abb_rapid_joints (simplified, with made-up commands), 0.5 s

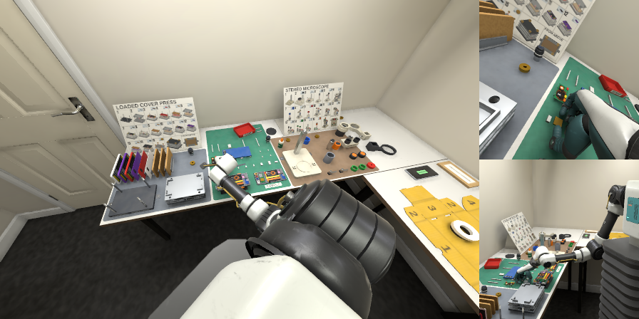R joints 8 15 81 -3 -53 41, 503 -373 782, 11 10 -99, 83 -56 4, 11, tips 17 29 106, 17 65 108, 6 43 75, -10 40 66, -22 39 60. Torso joints 405. Base. Head -47 49. Camera 49 -61 1505, 45 -48 -76, -73 -69 1
MoveAbsJ [8.4,14.5,81.1,-3.2,-52.8,40.6], v10, fine, tool0;
g_MoveTo 10.7;
Set_thumb [17.3,28.6,106.2];
Set_index [17.4,65.1,108.1];
Set_middle [6.2,43.4,74.6];
Set_ring [-9.5,40.1,66.3];
Set_little [-21.6,39.2,60.0];
Set_torso [405.0];
Set_base [0.0,0.0,0.0];
Set_head [-46.5,48.7];

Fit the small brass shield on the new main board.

MoveAbsJ [8.9,14.3,79.6,-3.0,-51.8,39.4], v20, fine, tool0;
g_MoveTo 10.5;
Set_thumb [17.3,28.4,106.2];
Set_index [16.9,65.1,108.0];
Set_middle [6.3,43.5,74.4];
Set_little [-21.2,39.4,59.3];
